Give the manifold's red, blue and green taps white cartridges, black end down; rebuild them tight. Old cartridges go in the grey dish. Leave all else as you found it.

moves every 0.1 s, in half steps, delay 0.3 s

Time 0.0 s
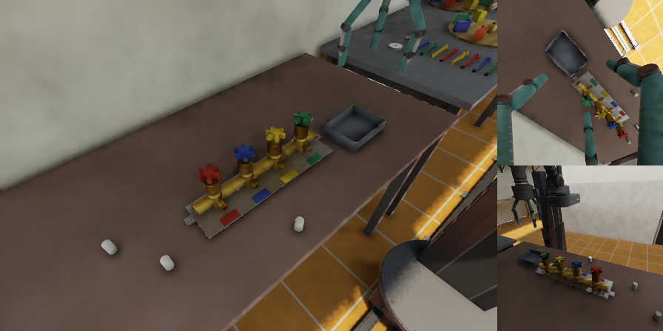C547 R563571397500600500563500423128e596459366

hold
B502500497
B509500490
B518500479
B528500468
B537501459
B544502451
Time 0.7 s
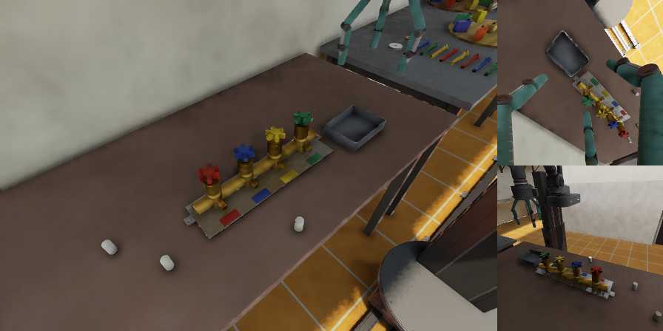C547 R563571398499600500562500421128e595459366

B551504443
B558507436
B562510432
B564514428
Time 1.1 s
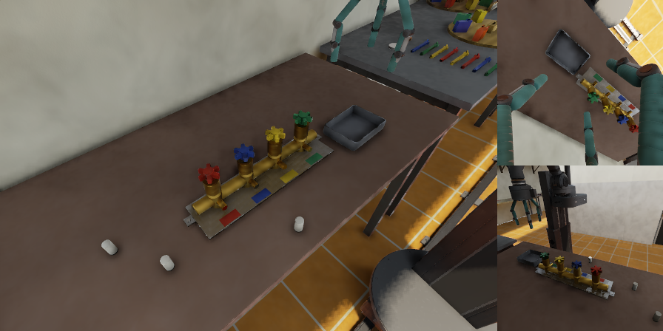C547 R560571400500600500551500414128e589459365

B565518426
B565522426
B563525427
B559527430
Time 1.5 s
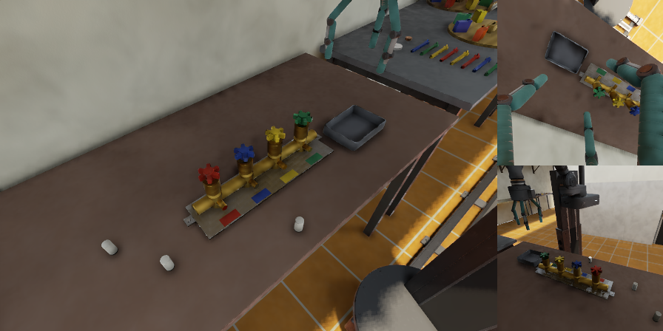C547 R557572400500600500532500405128e578459361

B553528435
B546528440
B539527446
B532524454
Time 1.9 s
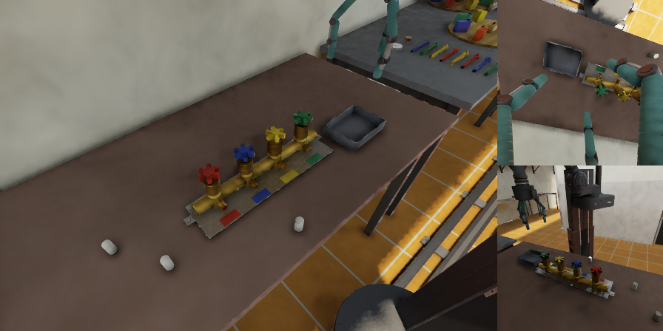C547 R558571396500600500511500401128e570459353

B525520464
B518515474
B510509484
hold
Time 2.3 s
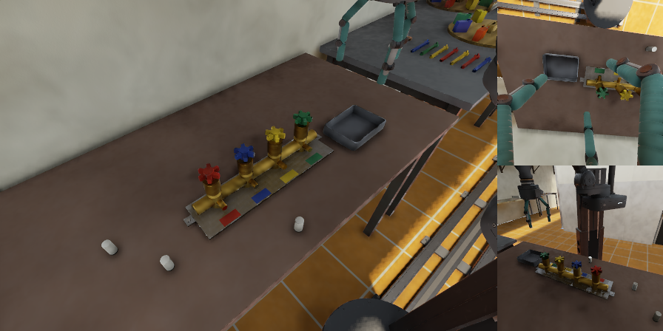C547 R561571390500600500495500400128e565459346

hold
hold
hold
hold
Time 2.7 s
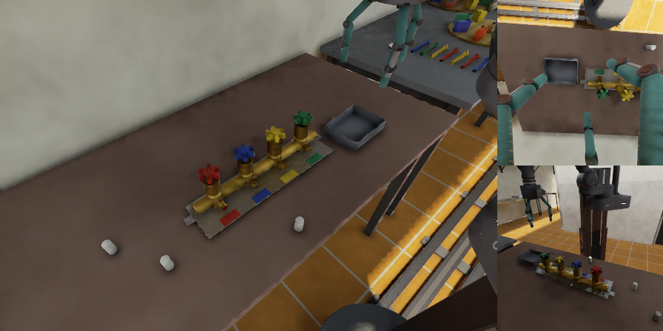C547 R562571388500600500491500400128e564459343

hold
hold
hold
R500506500
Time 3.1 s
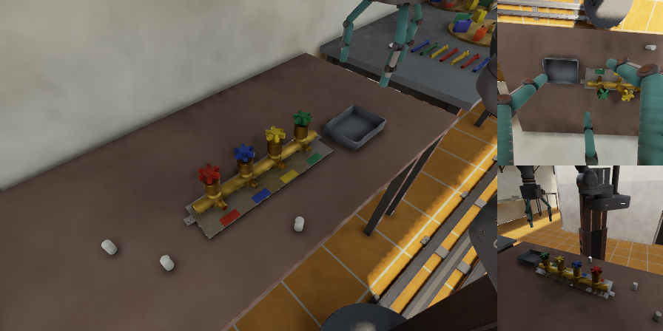C547 R562571388500600500491500400128e564459343

R500518500e500518500
R500536500e500536500
R500548500e500546500
R500552500e500546504
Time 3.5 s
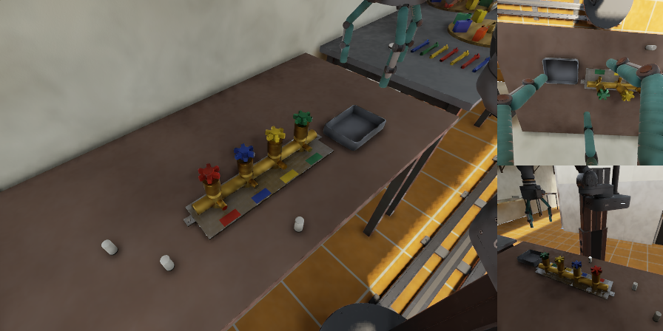C547 R562572388500600500491500400128e564459344

R500546500e499542503
R500540500e500540500
R500532500e500538496
R500520500e500528491
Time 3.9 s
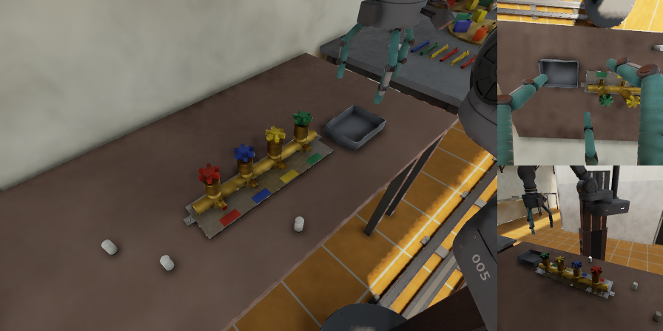C547 R562583388500600500491500400128e564468344

hold
hold
R500500500
hold
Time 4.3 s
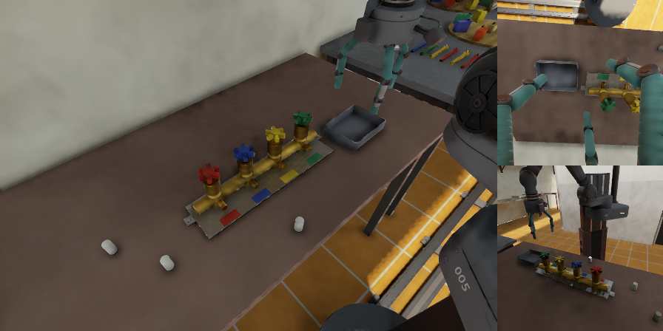C547 R562589388500600500491500400128e564476343

hold
R481500491500514500460
R461500482500526500460
R451498478500534500460
R447498475500538500460
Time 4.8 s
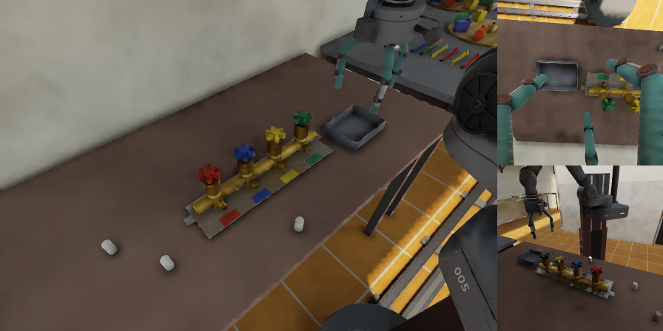C547 R562589388500600500491500400128e564476343

R447498475500538500460
R447498475500536500460
R448498477500536500462
R446498476500538500500
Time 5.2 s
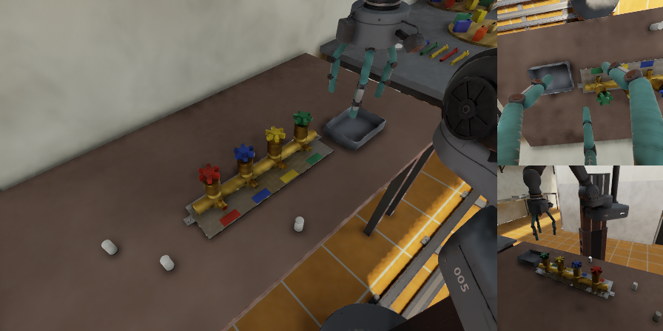C547 R552588384499600500468500405105e558475340

R446498476500538500500
R447498475500538500500
R447498475498538501500
R448498477498538501500
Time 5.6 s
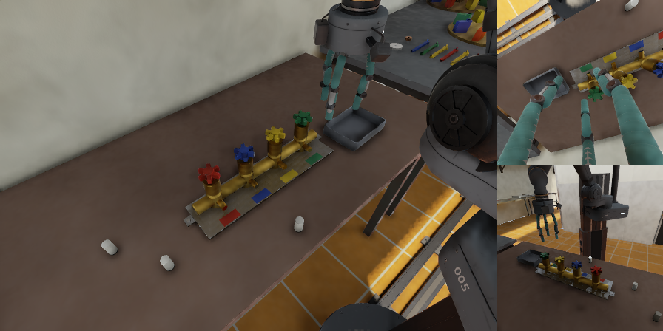C547 R541588378500600500442500418069e550474335

R448500477500538500500
R446500476500538500500
R446498476500538500500
R447498475500538500500
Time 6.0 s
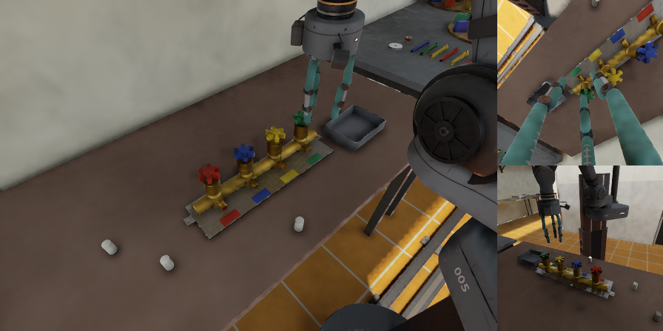C547 R530587373500600500422500438058e542474331

R447498475500538500500
R447498475501538502500
R446498476501538502500
R446498478500538500500
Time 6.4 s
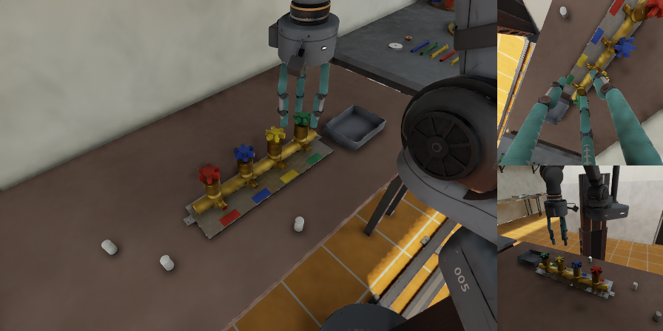C547 R518587368500600500407500463058e535474327

R448498477500536500500
R447498475500536500500
R447498475500538500500
R448498477500538500500
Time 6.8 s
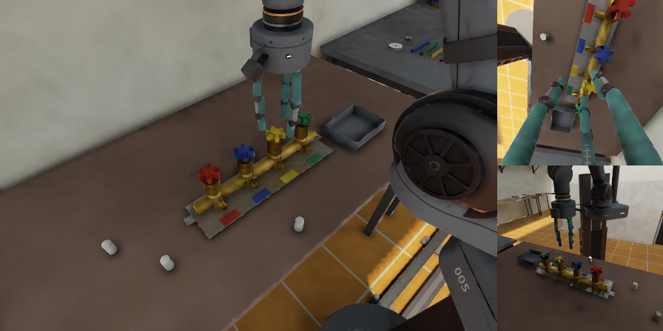C547 R506586362500600500400500491058e528475323

R448498477501538502500
R446498476501538502500
R446500476500538500500
R446500476500538500500
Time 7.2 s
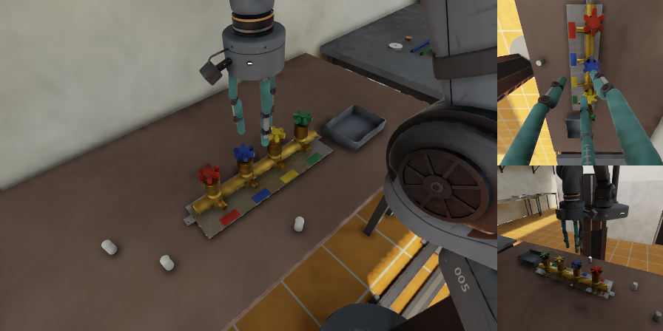C547 R495586357501600500402501519058e521476319

R447502475501538502500
R447504475501538502500
R448508477500538500500
R451514478500536500500
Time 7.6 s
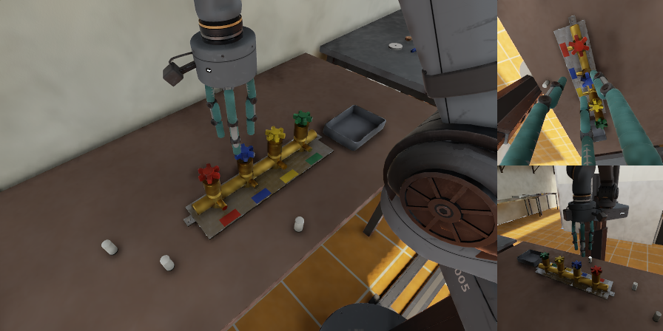C547 R483586351501600500411501546058e514478315

R462522484501532502500
R475526489501526502500
R489518494501516502500
hold
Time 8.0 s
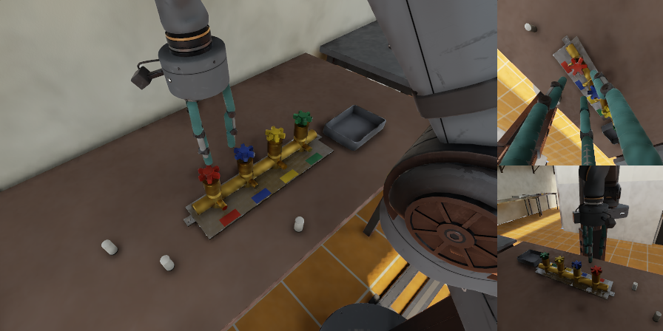C547 R472588346501600500428501570058e506481312

R500500500500500500500
hold
hold
R498516501
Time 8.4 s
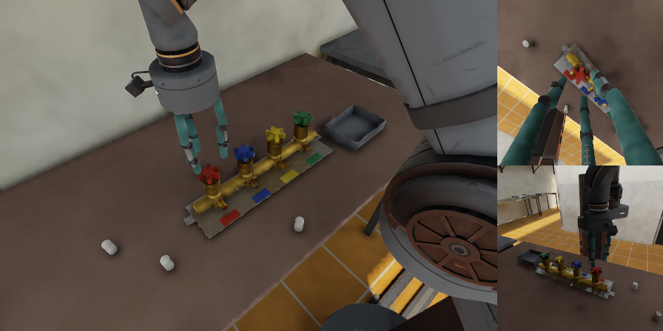C547 R469592345500600500438500578058e503483311

R496536502
R496556500
R496566500
R498568501
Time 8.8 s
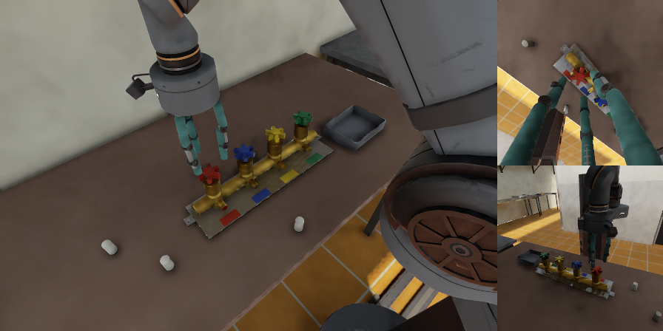C547 R469594345500600500438500578058e503484312

R500560500
R500546500501498502500
R500530500
R500514500
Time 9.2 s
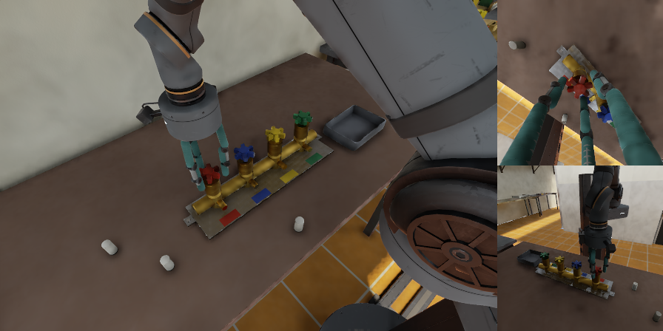C547 R468608345501600500438501578058e498491316

hold
hold
R502498499500500500460
R500500500500500500460
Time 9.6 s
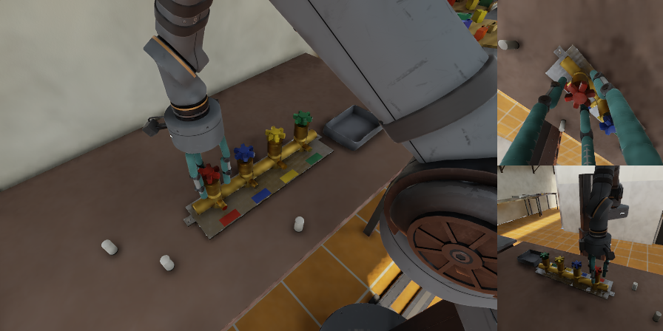C547 R468613345500600500437500578058e496495318

R500500500500500500460
R500500500500500500460
R500500500500500500460
R500500500500500500460
hold
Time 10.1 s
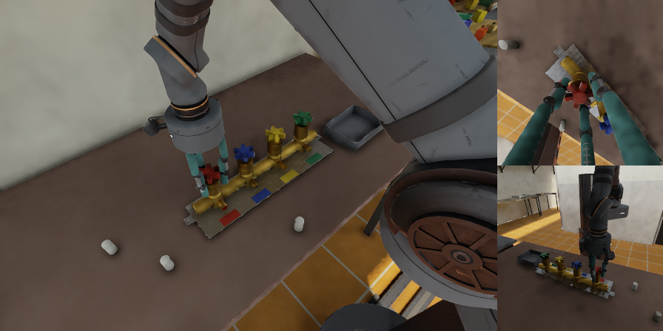C547 R468613345500600500437500578043e496495318

hold
R500500500500496500500
R500500500500478500500
R500500500500452500500
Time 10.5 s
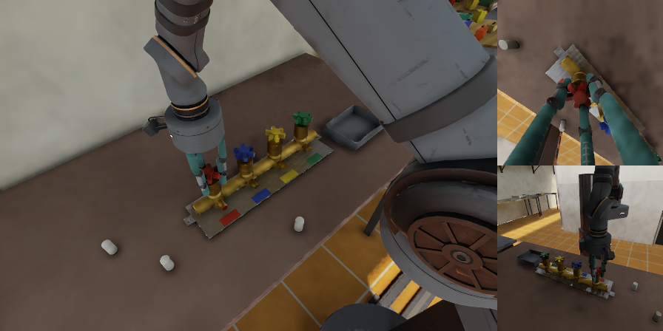C547 R468613345500600500437500578039e496495318

R500500500500424500500
R500500500500402500500
R500500500500394500500
R500500500500392500500
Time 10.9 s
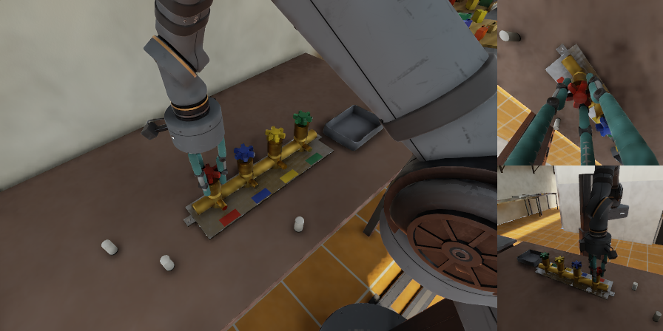C547 R468613345500600500425500567039e496494318

R500500500500392500500
R500500500500394500500
R500500500500394500500
R500500500500392500500
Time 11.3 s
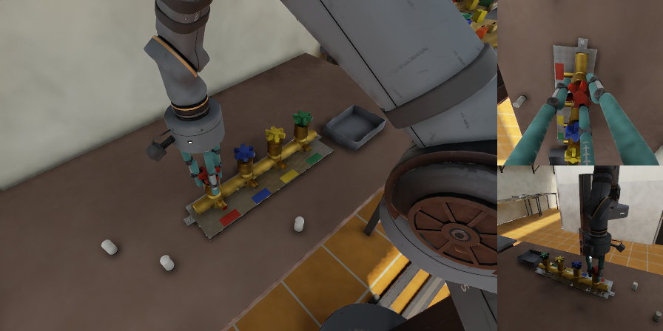C547 R468613345500600500400500496039e496494320

R500500500500392500500
R500500500500394500500
R500500500500394500500
R501500502500392500500
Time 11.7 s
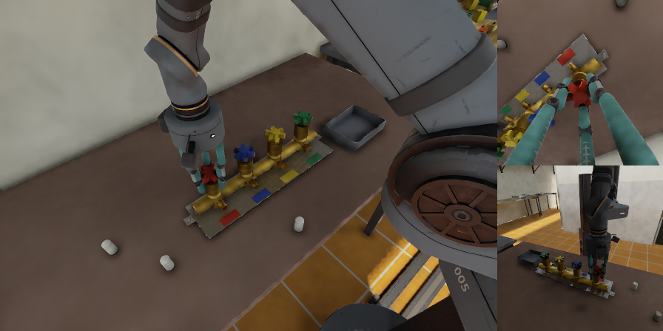C547 R468613345500600500434500425039e497493322

R500500500500392500500
R500500500500392500500
R500500500500394500500
R500500500500394500500
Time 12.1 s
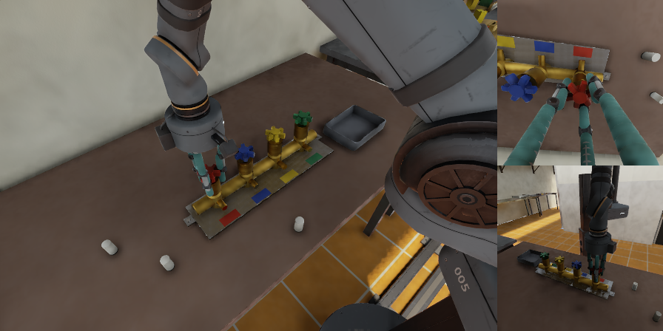C547 R468613345500600500508500400039e497493323

R500500500500392500500
R500500500500392500500
R500500500500394500500
R500500500500398500500
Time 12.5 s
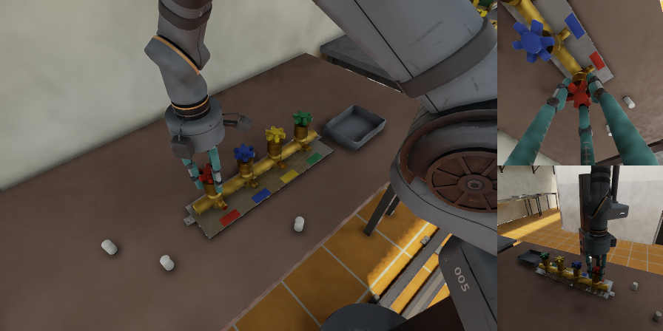C547 R468613345500600500577500436039e498493325

R500500500500414500500
R500500500500438500500
R500500500500466500500
hold
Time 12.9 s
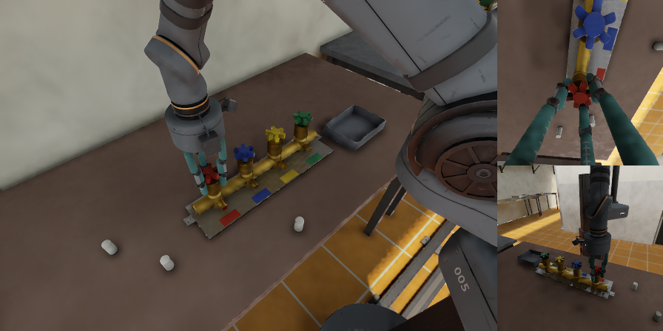C547 R468613345500600500599500510039e500493326

hold
R500500500500500500519
hold
hold
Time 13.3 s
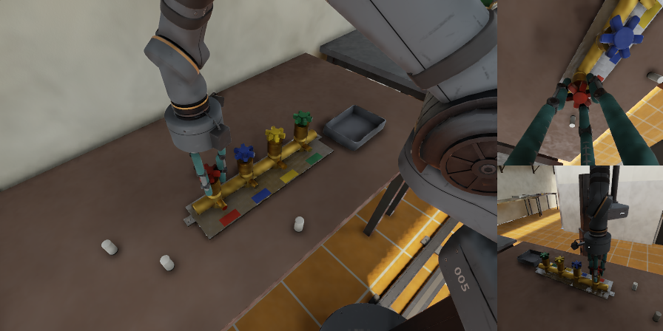C547 R468613345500600500592500539039e500493326

hold
hold
hold
R500500500500506500500
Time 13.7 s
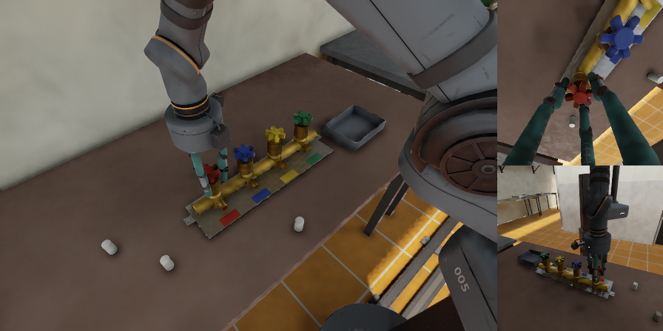C547 R468613345500600500592500539050e500493326

R500500500500538500500
R500500500500572500500
R500500500500594500500
R498500501500606500500
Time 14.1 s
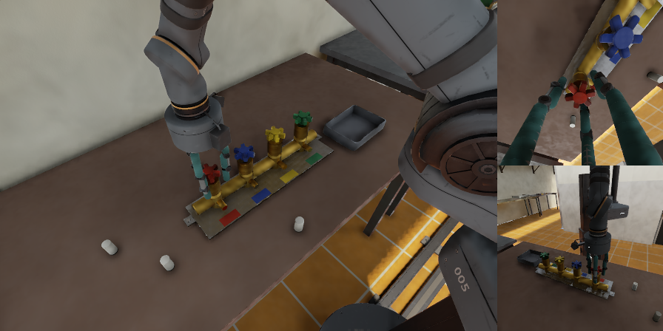C547 R468613345500600500593500537058e500493326

R500500500500610500500
R500500500502610499500
R500500500502610499500
R499500498500610500500
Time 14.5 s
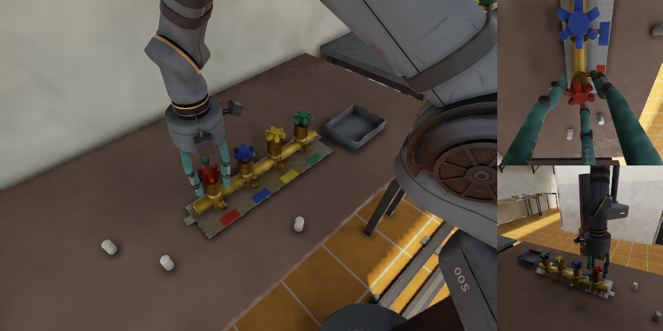C547 R468613345500600499596500473058e499493325

R502500499500612500500
R502500499500612500500
R500500500500610500500
R500500500500610500500
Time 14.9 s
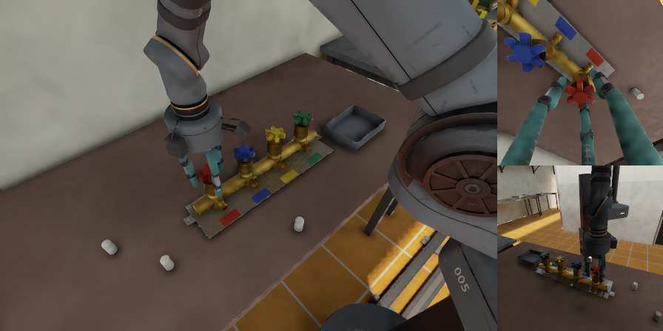C547 R468613345500600500546500411058e498493324

R500500500500610500500
R500500500500610500500
R500500500500610500500
R498500501500610500500
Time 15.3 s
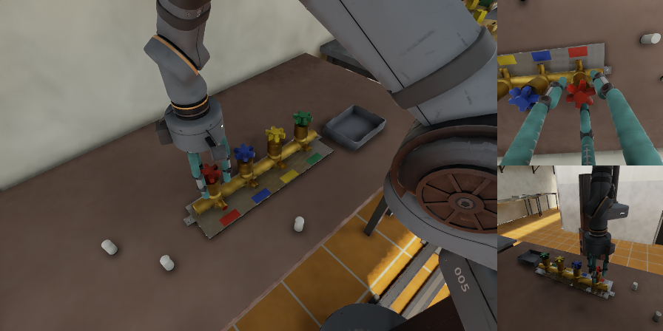C547 R468613345500600500464500407058e497493322

R500500500502610499500
R500500500502610499500
R499500498500610500500
R500500500500610500500
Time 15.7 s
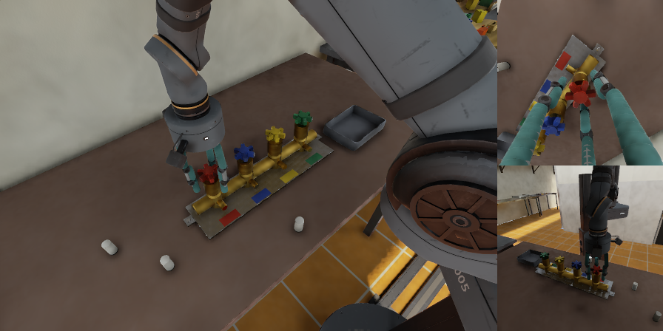C547 R468613345500600499407500463058e496493321

R500500500502610499500
R500500500502610499500
R500500500500610500500
R500500500500608500500
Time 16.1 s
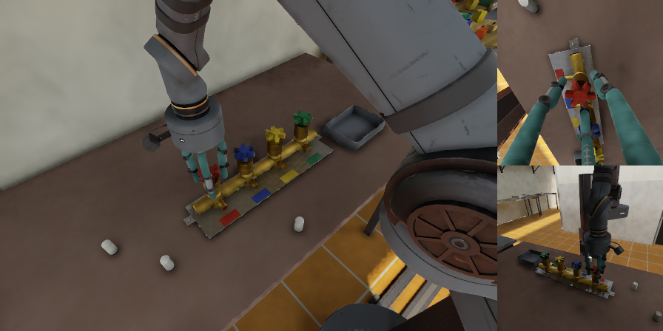C547 R468613345500600499410500544058e496494319

R500500500502600499500
R500500500502586499500
R500500500500552500500
R500500500
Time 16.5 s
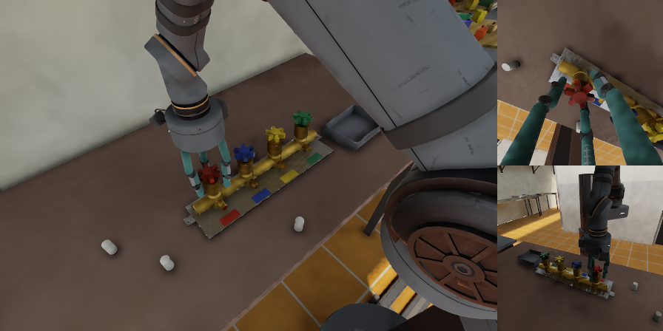C547 R468613345500600499472501596058e496495317

hold
hold
R500500500500500500460
R500500500500500500460
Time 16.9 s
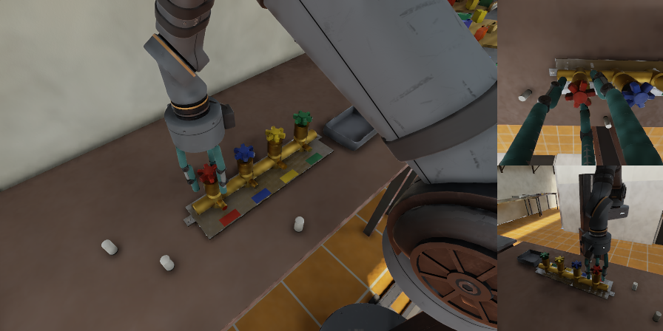C547 R468613345500600500513500599058e496496316

R500500500500500500460
R500500500500500500460
R500500500500500500460
R500500500500500500490
